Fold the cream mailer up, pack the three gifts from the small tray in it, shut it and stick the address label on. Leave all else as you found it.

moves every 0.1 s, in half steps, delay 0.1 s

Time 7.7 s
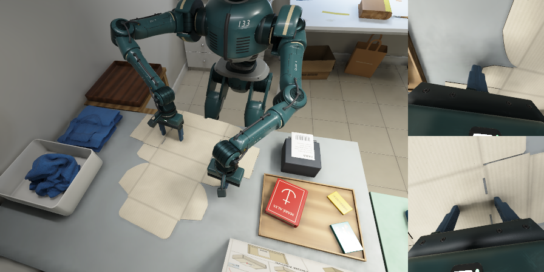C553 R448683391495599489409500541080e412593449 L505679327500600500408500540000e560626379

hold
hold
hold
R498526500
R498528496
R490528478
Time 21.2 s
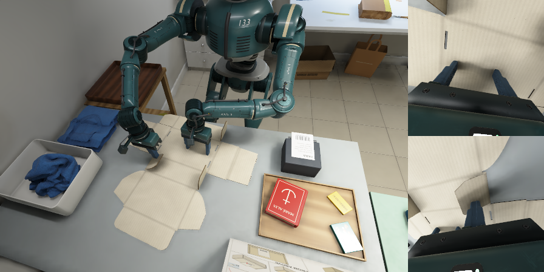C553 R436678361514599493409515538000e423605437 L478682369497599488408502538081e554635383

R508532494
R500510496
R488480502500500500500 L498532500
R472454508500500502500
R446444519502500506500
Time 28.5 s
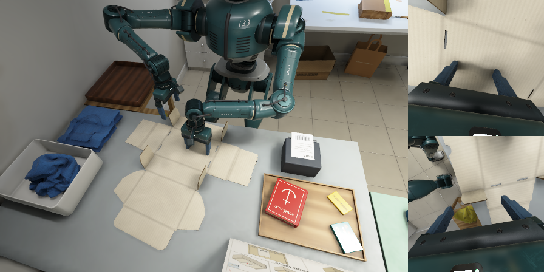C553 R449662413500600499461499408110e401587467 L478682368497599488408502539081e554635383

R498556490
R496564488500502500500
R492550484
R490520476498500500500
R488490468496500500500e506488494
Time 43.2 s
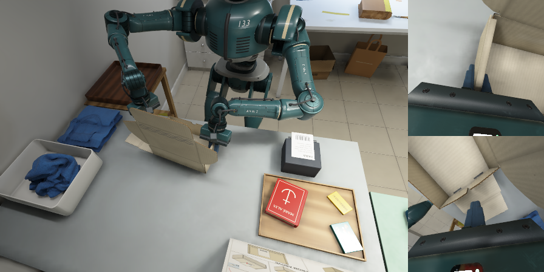C553 R428661391498600497425496434000e405589460 L493680358484591461409501541009e577635380

R424506531502588496500e481500538
R426506531502588498500e483500538
R428508529500588498500e485500536
R432514527500588496500e487502532
R438526523500582496500
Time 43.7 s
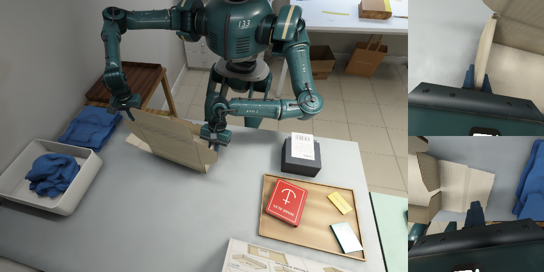C553 R409663399499600499400499508000e399590470 L493680358484591461409501541009e577635380

R442558517502554498500
R448588513500524500500
R460592507
R476576502
R490552498
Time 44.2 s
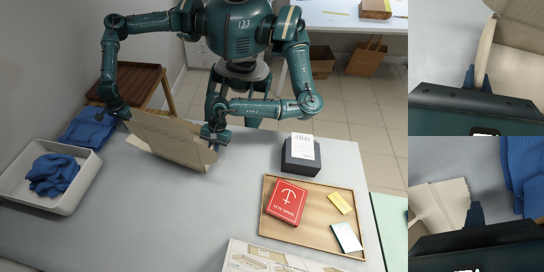C553 R397680403500600499409500540000e397597473 L493680358484591461409501541009e577635380

R496534498
R500516498500500500500
R500512500
hold
hold
R506510498e504494490
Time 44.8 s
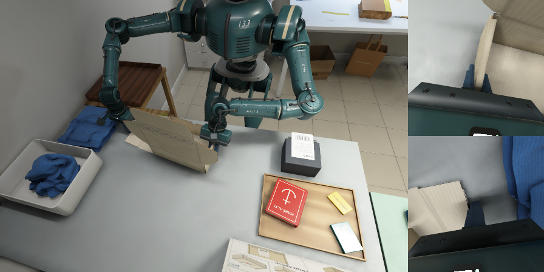C553 R396684403500600499409500540000e397601471 L493680358484591461409501540009e577635380

R512510494e504496492
R518508492e504498490
R520506492e502502494
R520496492496500490500e498500506
R516484494490500478500
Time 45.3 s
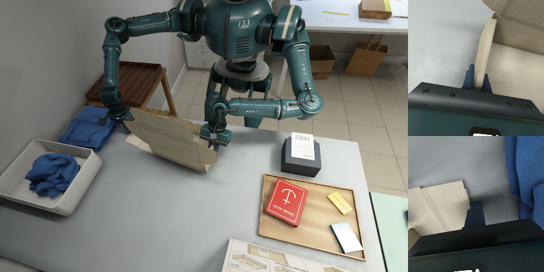C553 R397684402499600500409499540000e398599470 L493680358484591461409501541009e577635380

R518474494479500460500
R522468492471500446500
R530464488463502445500
R538462483461504455510
R542466483468506473500
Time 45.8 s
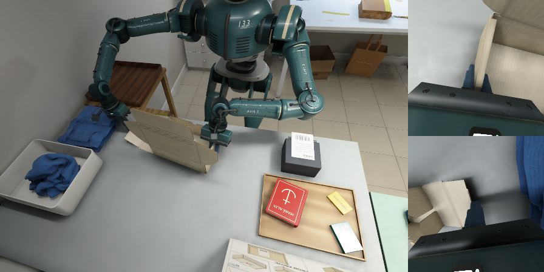C553 R400678401531593481415536538000e394604481 L494680358484591461409501541009e577635380

R542474483476506488523
R530482486482508500500
R524486490484510504519
R522490492484510504500e498490524
R526490490484510506519
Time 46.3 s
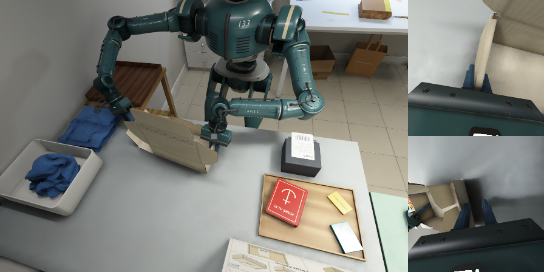C553 R408672397537583459422552535032e392606491 L493680358484591461409501541009e577635380

R524492490486508508500
R522492490486508508518
R520490490488508506500 L496504502
R524486490490506506519
R528484490494504506500
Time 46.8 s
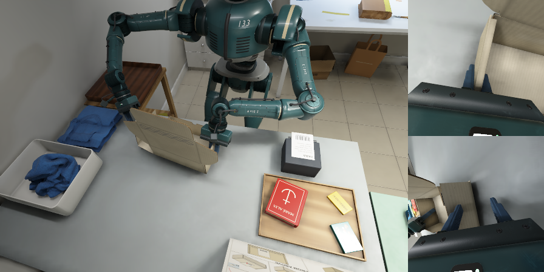C553 R414669395529579446422552535064e392604495 L493680358484591461409501541009e577635380

R532482486496502506518
R540480481
R552480477500500500505
R566490471500500500500
R575502467500500502490e509482444
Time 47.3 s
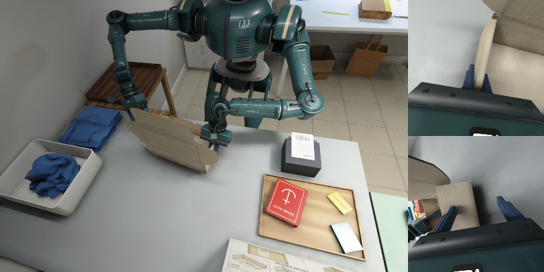C553 R423664391524578443421550535092e392601492 L493680358484591461409501541009e577635380

R572516469502500504500e515484432
R562528473504500510483e517488432
R548536479510500522500e523486426
R536536485517500536488e533480415
R522536490523500550500e546472403
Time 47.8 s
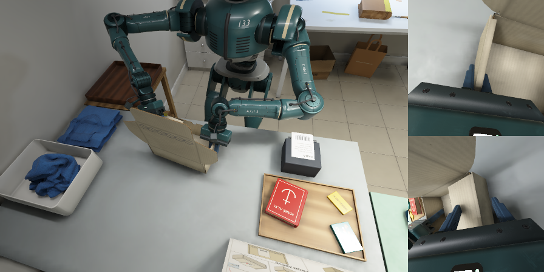C553 R440668384518582445417542536070e396597475 L493680358484591461409501541009e577635380

R512538494527500558489e560472395
R500536498525500558500e564480403
R492538502521500548490e557494423
R486532506512500528490
R488524506506500508490
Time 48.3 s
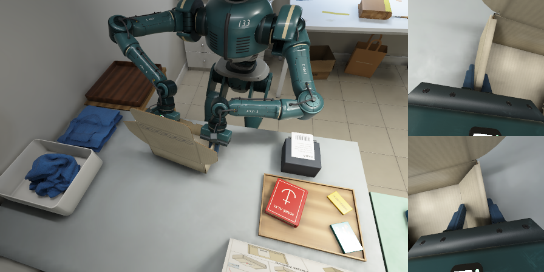C553 R441676383476590463409492541045e410591452 L493680358484591461409501540009e577635380

R490514506500500494490
R492504506496500488490
R488500508496500486490
R486496506496500488490
R490496504498500492490
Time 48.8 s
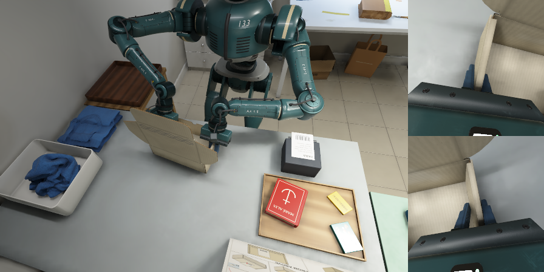C553 R439678384480590461408497540025e407593455 L493680358484591461409501541009e577635380

R492498502502500498490
R496500502502500502491
R498500500502500502493
R502500500500500500495
R502500500500500500495
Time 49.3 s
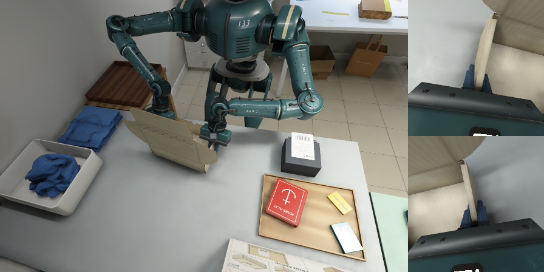C553 R437677385482590461409500541009e405593457 L493680358484591462409501541009e577635380

hold
hold
R502510498500498498508
R502520498
R500528500500500500500
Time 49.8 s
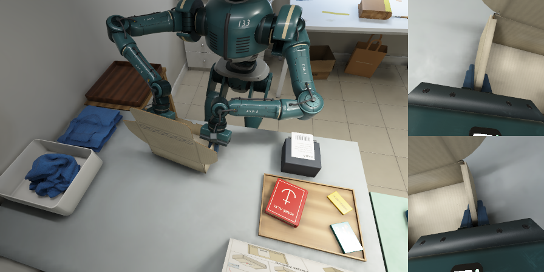C553 R437678385483590461409500541009e405593457 L493680358484591461409501541009e577635380

R500534500500500500508
R500538502e504512492
R500536500
R500536500
R498540500
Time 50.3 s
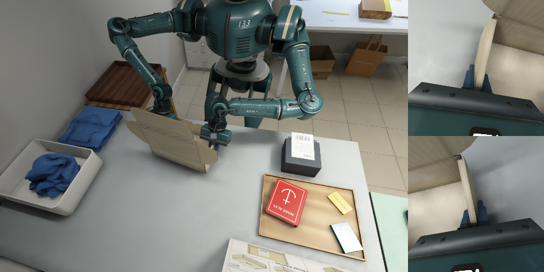C553 R437681385483590461409500541010e406594456 L493680358484591461409501540009e577635380

hold
hold
hold
hold
hold
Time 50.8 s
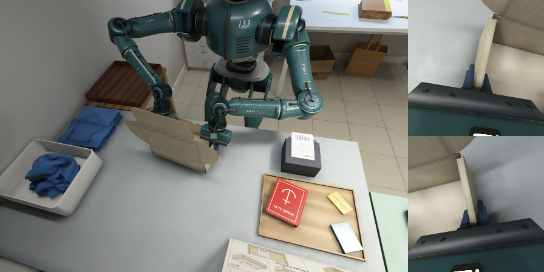C553 R437681385483591462409500541010e406595456 L493680358484591461409501540009e576635380

R498520498498498500514 L498502500500500504515
R498502500 L500494502
R502474510 L508468514
R508442522 L514436526
R513406536e487446540 L521400538e512454486
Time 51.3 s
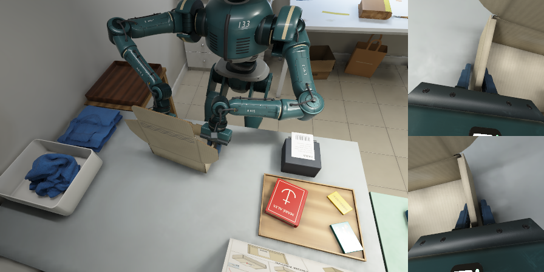C553 R438680386484591463408500540024e405594457 L494678359484591462408500540024e578635380

R507390544496496500506e485438556 L531390536502502498540e512448486
R482402530494476498500 L560418497510502486540e530452490
R456424513490452496500 L587458453520504476540
R438442501488440496500 L599490420522504476540
R434446497486438494500 L595504413518504482540
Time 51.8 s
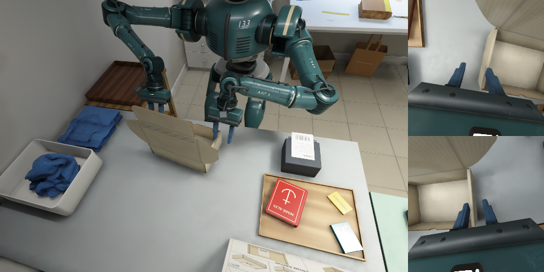C553 R436656393492589455403503524030e399584475 L506657361490594468409505542051e584624377

R436448495486440494500 L591512413512502486540
R436448495484440496500e483544556 L587512415510502488540
R442454491484440496500e487550532 L587512411510502486532
R452458483486436494500 L591514407512502486500
R466462471484432494500 L596516402512502486500
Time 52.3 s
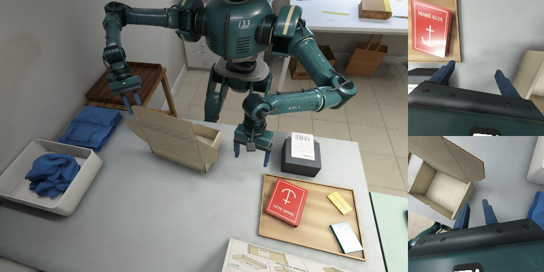C553 R419643392523582447405507470030e393594494 L530659339503598481411511545096e596620379

R479466460482432494500 L598516402510502486500
R489474456482432496500 L589514413508502486500
R491476454484432496500 L569510429506502488500
R493480458486442496500 L543508453504502492500
R496484468488456496500 L520504480
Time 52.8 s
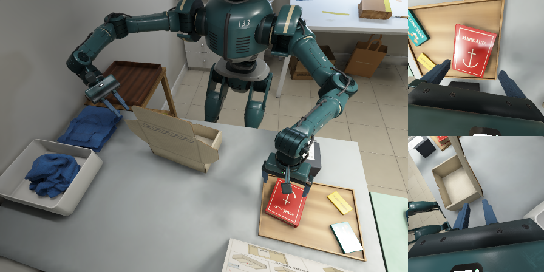C553 R413634382556573461440504420030e395599477 L553662317514599491414516548110e594617378

R496490480492472498500 L504500496
R498496492496488500500
hold
hold
hold
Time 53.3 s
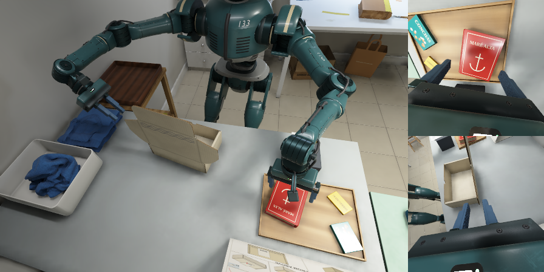C553 R412632377565570471459500409030e401600464 L556663314515598491414518549110e593617378

hold
hold
R500500502
hold
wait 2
L498528496
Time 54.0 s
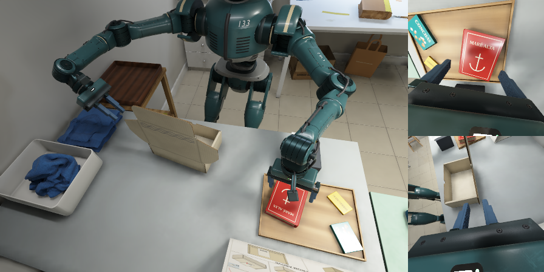C553 R412632378565570470459499409030e400600464 L556663314515598491414518549110e593617378

L496554494500498500500e492514500
L500564494502498502500
L504550494
R500498500 L508536496504500510500
L506524496508500516500
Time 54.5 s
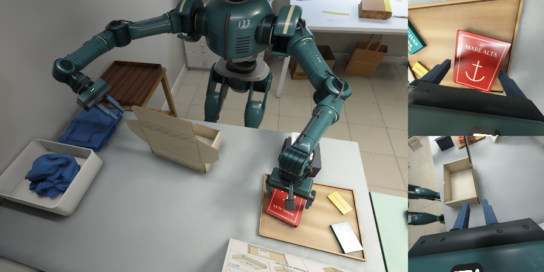C553 R412632378565570470459499409030e400600464 L556675313514599492414516548110e591620378

L504518498510500520500
L498518500510500520500
L500512500506500512500
L500504500
hold
